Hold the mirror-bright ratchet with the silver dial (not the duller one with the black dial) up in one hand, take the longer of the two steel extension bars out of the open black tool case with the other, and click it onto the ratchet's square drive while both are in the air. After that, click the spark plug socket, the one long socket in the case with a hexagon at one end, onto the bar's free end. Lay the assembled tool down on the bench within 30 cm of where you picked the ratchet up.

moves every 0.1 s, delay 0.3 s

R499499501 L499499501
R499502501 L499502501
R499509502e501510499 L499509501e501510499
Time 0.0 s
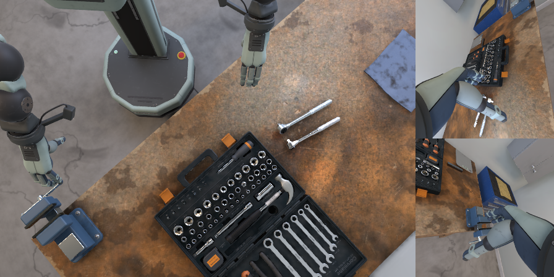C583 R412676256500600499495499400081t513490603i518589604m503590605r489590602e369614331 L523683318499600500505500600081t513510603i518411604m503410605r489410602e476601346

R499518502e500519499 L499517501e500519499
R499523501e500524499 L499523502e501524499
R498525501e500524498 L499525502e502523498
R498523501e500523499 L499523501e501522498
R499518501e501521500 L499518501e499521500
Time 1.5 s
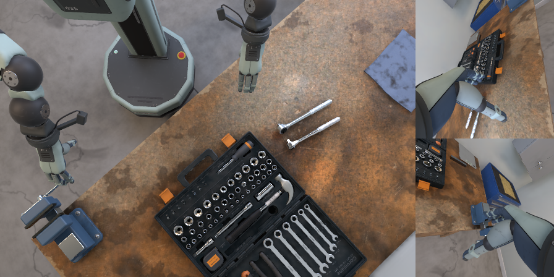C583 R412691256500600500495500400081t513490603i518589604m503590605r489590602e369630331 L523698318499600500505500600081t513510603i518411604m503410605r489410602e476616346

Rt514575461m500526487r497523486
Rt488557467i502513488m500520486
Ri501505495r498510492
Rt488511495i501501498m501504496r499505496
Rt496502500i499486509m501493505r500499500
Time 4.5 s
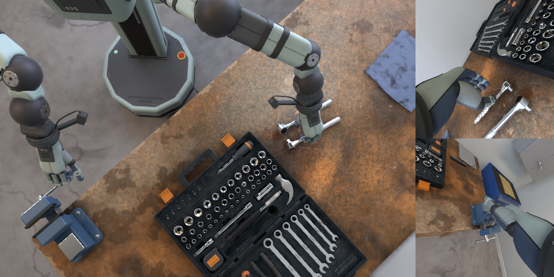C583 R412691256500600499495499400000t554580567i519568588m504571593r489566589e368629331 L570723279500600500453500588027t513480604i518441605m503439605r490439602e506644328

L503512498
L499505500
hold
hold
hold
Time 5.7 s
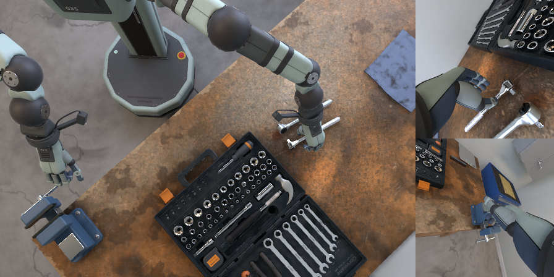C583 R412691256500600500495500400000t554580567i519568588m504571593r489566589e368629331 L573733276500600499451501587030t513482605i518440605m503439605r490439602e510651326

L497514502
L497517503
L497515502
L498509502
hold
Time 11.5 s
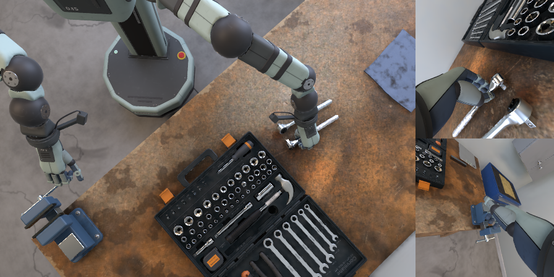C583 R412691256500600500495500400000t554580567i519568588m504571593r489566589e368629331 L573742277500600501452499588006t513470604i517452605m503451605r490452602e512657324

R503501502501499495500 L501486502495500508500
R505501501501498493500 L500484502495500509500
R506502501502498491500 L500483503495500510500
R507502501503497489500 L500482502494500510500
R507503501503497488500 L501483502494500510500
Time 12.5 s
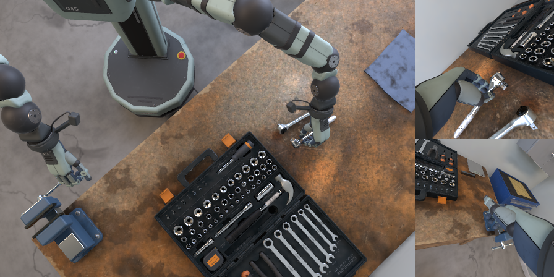C583 R420693256528596507503507400000t554580567i519568588m504571593r489566589e357634326 L573730277472595485452500588006t513470604i517452605m503452605r490452602e524657339

R508503502503497487500 L500484502494500510500
R508504501503498487500 L500485503494500510500
R509504501503498487500 L500486503494500509500
R509504501503497488500 L499487503495500509500
R508503501503497488500 L499488503495500510500t500483493
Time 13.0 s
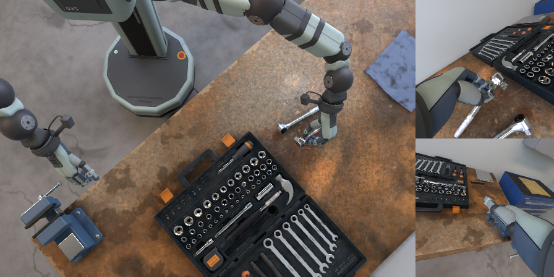C583 R426695256548587515510511401000t554580567i519568588m504571593r489566589e349640322 L573723277455586476453500588005t513470604i517452605m503451605r490452602e532664348

R508503501503497487500 L500487503494499510500
R509504501503497487500 L500488504494499510500
R509504502503497488500 L499487504494500510500
R509504501502497488500 L499489504495500510500
R509503501502497487500 L499490503495500510500
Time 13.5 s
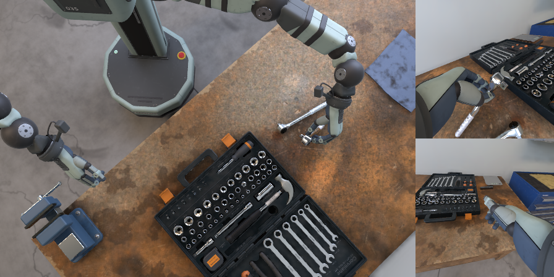C583 R432697256564573522518514403000t554580567i519568588m504571593r489566589e343649318 L574717277441574468452500588005t513469604i517452605m503451605r490452602e536674355

R509504501503497487500 L498490503494500509500
R509504501503497488500 L498490503494500509500
R509504501503497488500 L497487502494500510500
R509503502503497487500 L496482502494500511500
R509504502503498487500 L495473501494500511500
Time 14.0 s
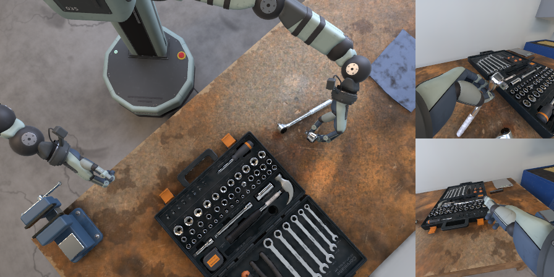C583 R438698256577556530527514405000t554580567i519568588m504571593r489566589e341660314 L574712277429559462453500588005t513469604i517452605m503451605r490452602e538679359

R509504501503498487500 L492466500493500512500
R509504501503497488500 L482465500494503512500t500487495m501506497r500503498
R510504502503497488500 L472468499495506511500t503490496m500501499r500504498
R510504502503497488500 L462476499497509508500i500507497r500501500
R510504502503497487500 L453483499499512506500m500501500r500499501
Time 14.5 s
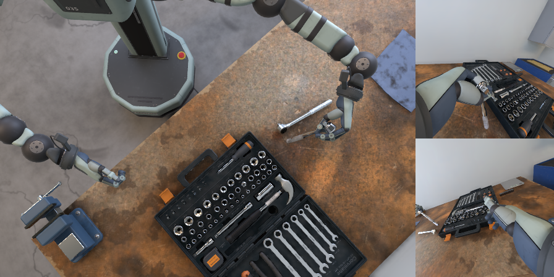C583 R443700256585538536534512407000t554580567i519568588m504571593r489566589e340669311 L572700276419541457453500588000t511462602i517456604m503455604r490454602e538680361

R510504501503497487500 L448487499500514504500r500499501
R510504501503497488500 L448487499499514504500
R510504502503497488500 L448487500499514504500t503490496
R510504502503498488500 L448488500500514504500m500502499r500501500
R510504502503498487500 L448489499500514504500
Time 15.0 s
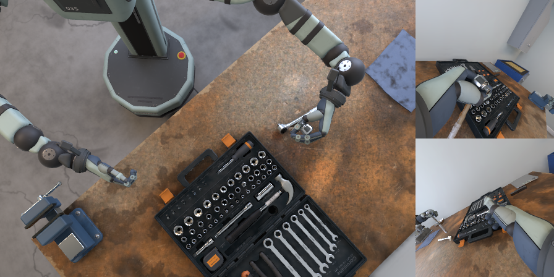C583 R449702257589514543542509410000t554580567i519568588m504571593r489566589e345685309 L548690275407528475473497596000t512462602i517456604m503455604r490455601e537676360

R510504502503497487500 L448491499499513504500
R511504502503497488500 L448494499499513504500
R511503501503497488500 L448497499500514504500r500501500
R511503502503497488500 L448498498500514504500
R511504503503497487500 L448499498500513504500
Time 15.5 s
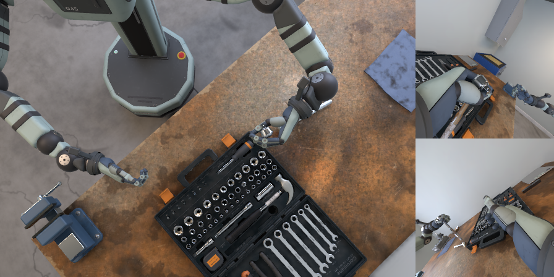C583 R455704257587492548548504413000t554580567i519568588m504571593r489566589e354698309 L522686274402520498498496600000t512461602i517455604m503455604r490456601e535667356

R513504507503498488500 L448500498500513503500
R515503513502498490500 L448500499499513503500r500501500e493499484
R515501518502499492500 L447499499499513504500
R513499520501499495500 L448499499500512504500
R511498520 L450499498500512503500
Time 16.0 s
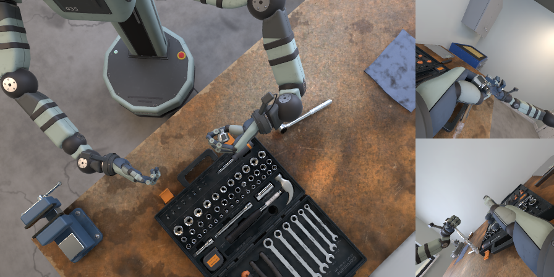C583 R463706259581472552553497415000t554580567i519568588m504571593r489566589e367709313 L495686273403512523523497597000t512461602i517455604m503455604r490457601e532664349

R509498518 L453499498500511503500r500501500
R506499514 L463500499500509503500
R504499511 L475499501500506502500
R502499507 L488499502
L496498502t503490495r500501500
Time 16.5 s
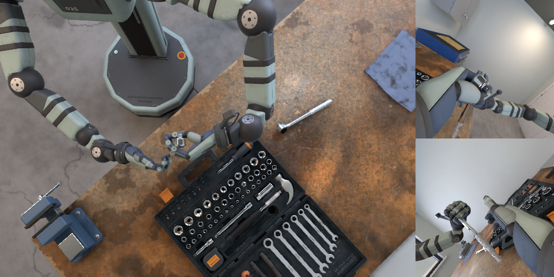C583 R468705268579468552554496416000t554580567i519568588m504571593r489566589e367712314 L471686272410506542543499591000t512461602i517455604m503455604r490458601e526664337

hold
hold
hold
Lt503490496r500501500
hold
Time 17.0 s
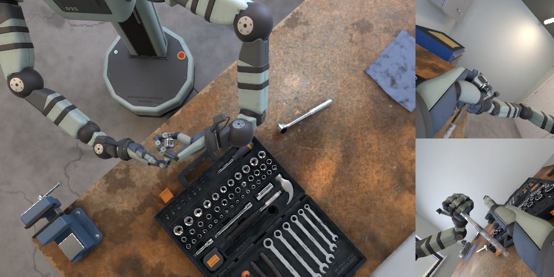C583 R469705269579468552554496416000t554580567i519568588m504571593r489566589e367712314 L469686272411505544544499590000t512461601i517455604m503455604r490459601e525664336

R498498503 L498499503
hold
R498498502
hold
Lt504490495
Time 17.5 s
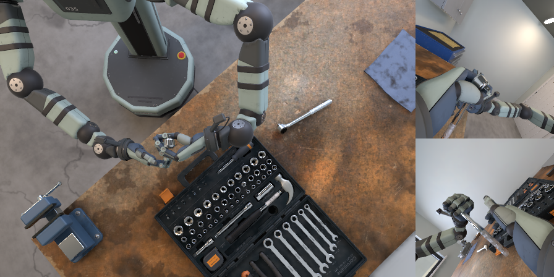C583 R469705269579468552554496416000t554580567i519568588m504571593r489566589e367712314 L468686272410505544544499590000t512461602i517455604m503455604r490460601e525664336

R501499502501499500500
R508498504502498500500
R515497505504496501500 Li500507497
R520496506505494501500
R521495507505494501500 Lt503490496
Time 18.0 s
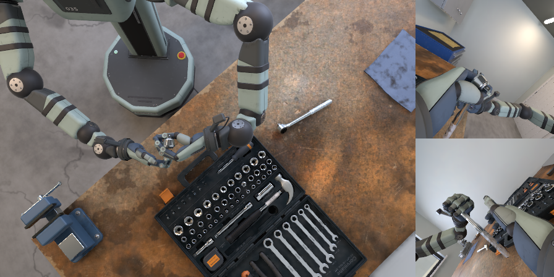C583 R470705269578467553555497416000t554580567i519568588m504571593r489566589e368711314 L468686272410505544544499590000t512460601i517455604m503455604r490460601e525664336

R518495510504496501500
R513495512503498501500 Li499507498
R508495513
R504495513 Li499508497
R503496511
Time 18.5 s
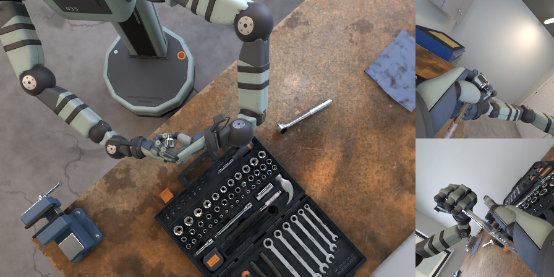C583 R481703273575464556562505421000t554580567i519568588m504571593r489566589e377710315 L469686272410505544544499590000t512460602i518455604m503455604r490460601e525664336

R502497509 Lm500503499r500501500
hold
Lt504489495
Lr500499500
Lm501502499
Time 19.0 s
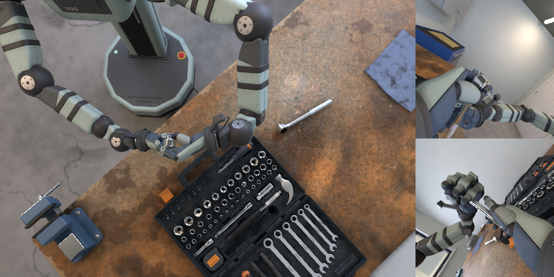C583 R483702277575464556562505421000t554580567i519568588m504571593r489566589e376709315 L468686272411505544544499590000t512460602i518455605m503456604r490461602e525664336

Ri500493497m500493497r500493497
Ri500489494m500488494r501489494 Lr500501500
Ri500490494m500488493r501489493
Ri500491493m500489492r501490492
Ri499492492m500491492r500492492 Lr500499500
Ri499493492m500492491r500493491
R499498502i500494492m500493491r500494491
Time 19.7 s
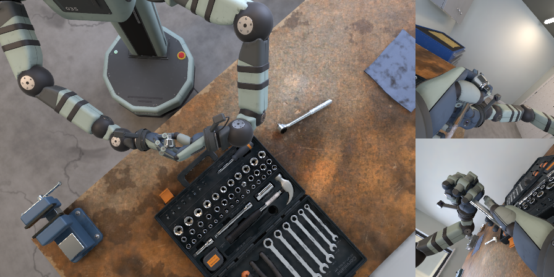C583 R483702277575464556562505421000t554580567i519557582m504559586r490554582e376709315 L468686272410505544544499590000t512460602i518455605m504456604r490461602e525664336

Ri500495492m500495491r500495491 Lr500501500
Ri500495491m500494490r500495491
Ri500495491m500494490r500495490
Ri500498496m500495490r500495490 Lr500499500
Ri501500500m500499497r500499498
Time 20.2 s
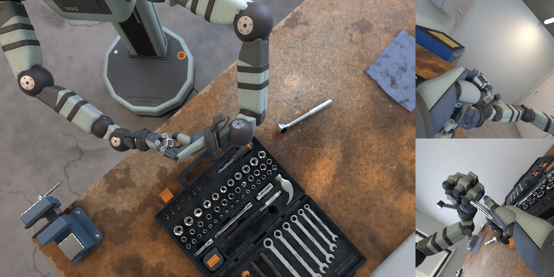C583 R483702277575464556562505421000t554580567i519547569m504547572r490544568e376709315 L468686272410505544544499590000t512460602i518455605m504456604r490461602e525664336

Rt499501500i500500499r500500499
Rt497502500i500500499m500500499 Lr500501500
Rt495502499m500500499
Rt497501500i500500499
Rt497501500m500500498r500500499 Lr500499500
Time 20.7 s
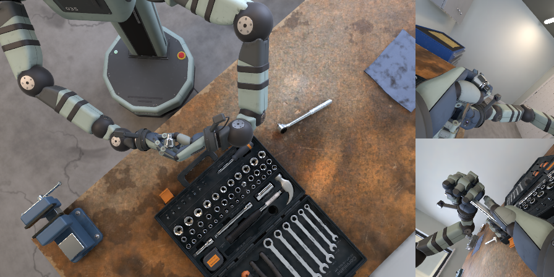C583 R483702277575464556562505421000t554581567i519544564m504543564r490540559e376709315 L468686272411505544544499590000t512460602i518455605m504456604r490460602e525664336

Rt496501499i500500498
Rr500500499
Rt497501499m500500498r500500499 Li499508497r500501500
Rr500500499
Rm500500498r500500499
Rm500500498r500500499 Lr500499500
Ri500499498r500500498
Rm500500498
Rm500500499 Lr500501500
Rm500500499r500500499
Ri500500498
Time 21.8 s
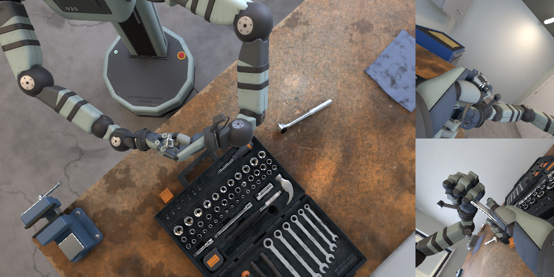C583 R483702277575464556562505421000t546584565i519543562m504542558r490540556e376709315 L468686272411505544544499590000t512460602i518455605m504456604r490460602e525664336

Ri500499497m500500497r500500498 Lr500499500
Rt501500500r500500498
Rt503499501r500500498
Rt505498501i500499497m500500497r500500498 Lr500501500
Rt506497501r500500498
Rt505498501r500500498
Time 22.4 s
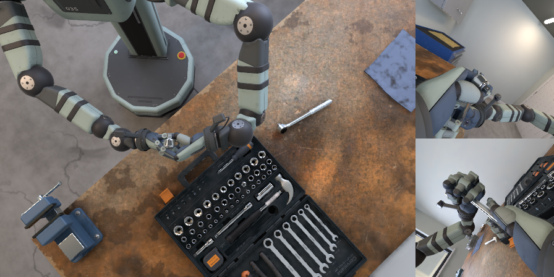C583 R483702277575464556562505421000t547583565i519542561m504542556r490540553e376709315 L468686272411505544544499590000t512460602i518455605m504456604r490460602e525664336

Ri500500498m500500499r500500499 Lr500499500
Rt501500500i500501505m500499506r500500509
Ri500506513m500508522r500506523
Ri500513518m500512525r500510525 Lr500501500
Ri500512514
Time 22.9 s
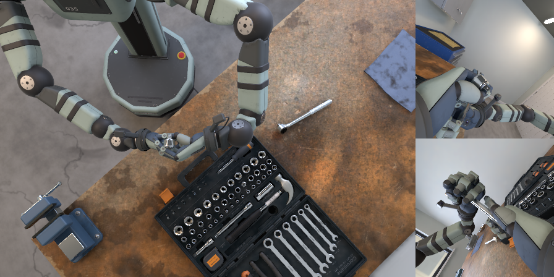C583 R483702277575465556562505421000t555580567i519541561m504541556r490540551e376709315 L468686272411505544544499590000t512460602i518455605m504456604r490461602e525664336

Rm500508509r500507508
Rm500506504r500505504 Lr500499500
hold
hold
Lr500501500
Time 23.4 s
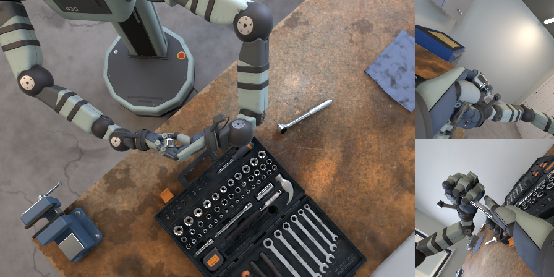C583 R483702277575464556562505421000t554581567i519554580m504552582r490549578e376709315 L468686272410505544544499590000t512460602i518455605m504456604r490461602e525664336

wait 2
Lr500499500
hold
R498499502500499500500
R497500503499498500500 Lr500501500
R496500503499498501500
R496501503499498501500
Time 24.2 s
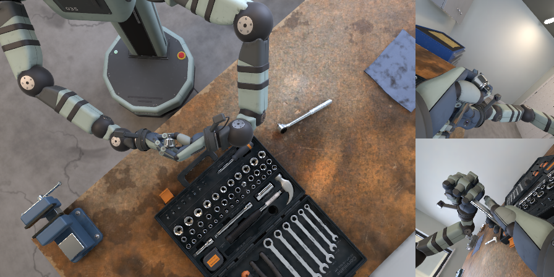C583 R483702277574464556562505422000t554581567i519554580m504556584r490552580e376709315 L468686272410505544544499590000t512460602i518455605m504456604r490460602e525664336

R495501503499497501500 Lr500499500
R495501503499497500500 Lt504489495
R495500503499497500500
R495501504499497501500 Lr500501500
R495500504499497501500
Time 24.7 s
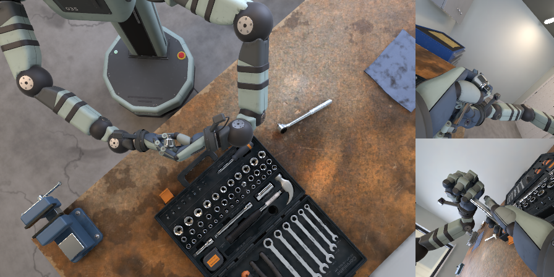C583 R481703278572466560565505425000t554581567i519554580m504556584r490552580e375709314 L468686272410505544544499590000t512460602i518455605m504456604r490460602e525664336

R496500503499498501500
R497500503499498500500 Lr500499500
hold
hold
Lr500501500
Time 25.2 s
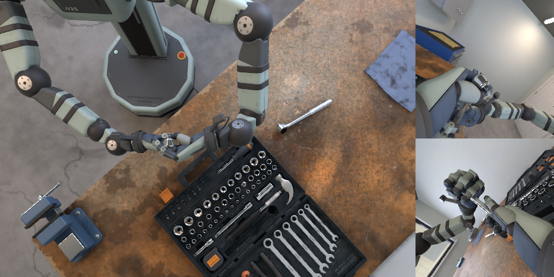C583 R479704279570468564569505428000t554581567i519554580m504556584r490552580e374708314 L468686272410505544544499590000t512460602i518455605m504456604r490461602e525664336

hold
hold
Lr500499500
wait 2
Ri500496496m500495495r500496495 Lr500501500
Ri500493492m500492491r500493491
Ri500494492m500493491r500493491
Ri500495491m500494491r500495491 Lr500499500
Ri500495491m500495490r500495491
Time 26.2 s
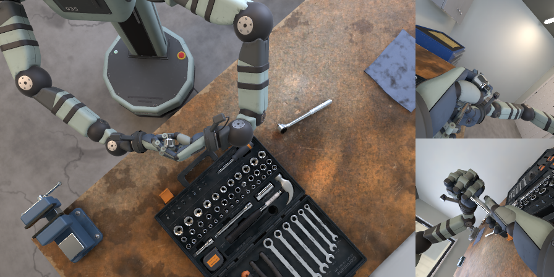C583 R479704279569468564569505428000t554581567i519551576m504552580r490548575e375708314 L468686272410505544544499590000t512460602i518455605m504456604r490461602e525664336

Ri500495491m500495490r500495490
Ri500495491m500495490r500495490 Lr500501500
Ri501500500m500498497r500499498
R499499502i500500499r500500499
Rt498501500i500500499m500500499r500500499 Lr500499500
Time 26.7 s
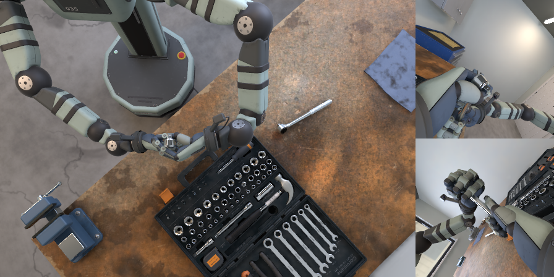C583 R479704279569468564569505428000t554581567i519542562m504543564r490540560e375708314 L468686272410505544544499590000t512460602i518455605m504456604r490460602e525664336

Rt497501500
Rt497501500i500500497m500500497r500500498
Ri500500497m500500497r500500498 Lr500501500
Ri500500497m500500496r500500497
Ri500500497m500500496r500500497
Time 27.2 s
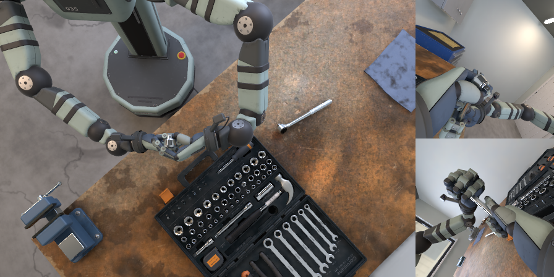C583 R480704279569468564569505428000t552582566i519542561m504542562r490539558e375708314 L468686272410505544544499590000t512460602i518455605m504456604r490460602e525664336

Ri500500497m500500496r500500497 Lr500499500
Ri500500497r500500497 L499499502499501499500
Rt501499500i500500497m500500496r500500497
Rt503498501i500500497
Ri500500497m500500497r500500497 L498498502500500500500r500501499
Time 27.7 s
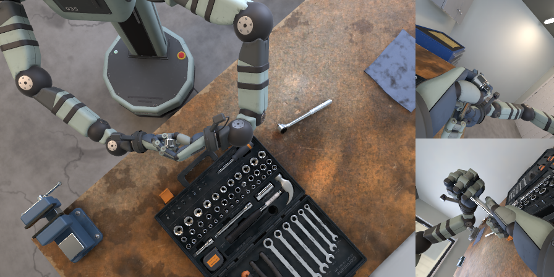C583 R480704279569468564569505428000t551582566i519541558m504541557r490540554e375708314 L468686272411505545545500589000t512460602i518455605m504456604r490460602e525664336

Ri500500497m500501497
Ri500500497m500501497
Ri500500497m500501497r500501497 Lt504488494
Rm500501497
Ri500500497m500501497
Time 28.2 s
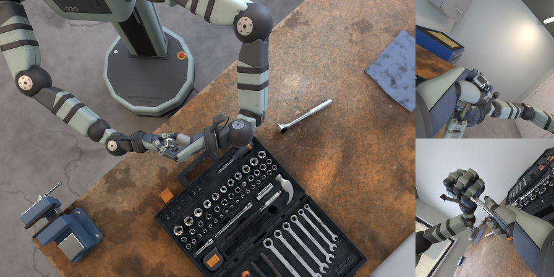C583 R480704279569468564569505428000t553581567i519541556m504540554r490539551e375708314 L468686272411505545545500589000t512460602i518455605m504456604r490461601e525665336

Rm500501497r500501497 Lt502493497i499505498m500501499
Rm500501497 Lt500499500i500501500m500501500
Ri500500497m500501497 Lt500501500i500499500m500499500
Rm500501497r499501498 Lr500499500
Rm500501497r499501498 Lt500500499i500499500m500499500r500498500
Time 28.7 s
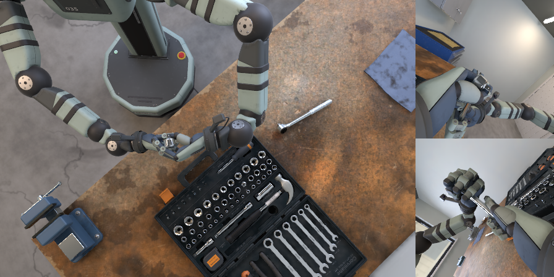C583 R480704279569468565569505428000t553581567i519540555m504539551r490538548e375708314 L468686272411505545545500589000t512461602i518454605m504455604r490461601e525665336

Ri500501497m500501497r500501498 Lt501500500m500498500r500497500
Rm500501497r500501498 Lt501503500i500496500m500496500r500495500
Ri500501497m500501497r500501498 Lt501512501i500491499m500491500r500490501
Rr500501498 Lt501519502i500486499m500488501r500487501
Ri500501497m500501497r500501498 Lt501524501i500487500m500487501r500485501
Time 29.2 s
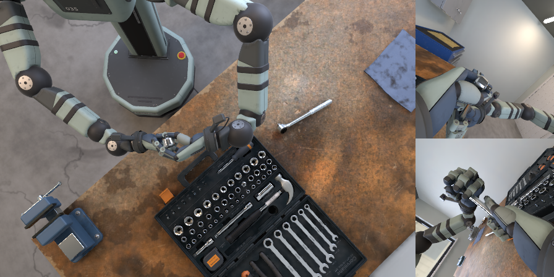C583 R480704279569468565569505428000t554581567i519539553m504538548r490537547e375708314 L468686272411505545545500589000t512463602i518451605m504453604r490458601e525665336

Ri500501497r500501498 Lt500517501i500489501m500488501r500484501
Rr500501498 Lt500512501i500491501m500488501r500484501
Ri500501497r500501498 Lt500509500i500490500m500488500r500485500
Rr500501498 Lt500509500i500490500m500488500r500487500
Ri500501497r500501498 Lt500508500i500492500r500491500
